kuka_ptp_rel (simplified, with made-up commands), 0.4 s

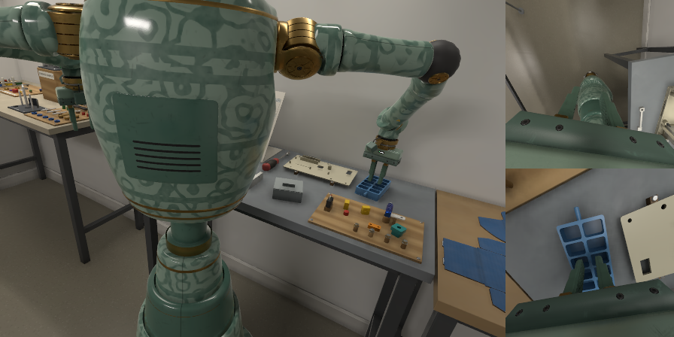R joints 44 94 -82 91 109 -56 -131, 259 -599 905, -1 1 -100, 63 78 0, 22. L joints 99 98 -113 138 104 -94 108, 254 387 1023, 0 0 -100, 61 -79 0, 38. Torso joints 427. Base. Camera -655 -142 1332, 91 -3 -42, 1 -100 7

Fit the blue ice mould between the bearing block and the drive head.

R: PTP_REL {A1 -0.16, A2 -0.50, A3 -0.15, A4 -0.47, A5 -0.17, A6 0.34, A7 -0.35}
L: PTP_REL {A1 0.00, A2 -0.07, A3 0.00, A4 -0.01, A5 0.02, A6 -0.01, A7 0.06}
